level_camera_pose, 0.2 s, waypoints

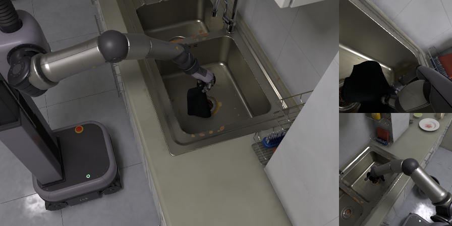R 137 1024 768, 5 100 -1, 97 -5 -25, 4, tips 15 25 105, 17 42 105, 7 41 106, -11 38 102. Camera 1869, 0 85 53, 100 0 0
R534756442505600499597495475004t500500500i500500500m500500500r500500500

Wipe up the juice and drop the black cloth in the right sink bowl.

R534756442505600499597495475000t502534485i498481490m497491495r500501500
